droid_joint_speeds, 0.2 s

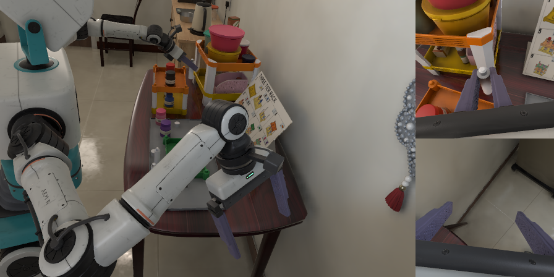R joints 122 85 -91 102 -102 105 -89, 427 -546 1110, 33 -26 -91, -94 -22 -27, 128. L joints 95 60 -96 81 -117 45 40, 705 436 1008, 77 9 -64, 11 -99 0, 20. Torso joints 344. Base. Camera 94 -864 1626, 41 71 -58, 90 -42 12

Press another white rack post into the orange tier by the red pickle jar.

[0.00, 0.00, 0.00, 0.00, 0.00, 0.00, 0.00, 0.00, -0.06, -0.04, 0.06, -0.48, 0.16, -0.07, -0.25, 0.93, 0.000, 0.000, 0.000, 0.00]
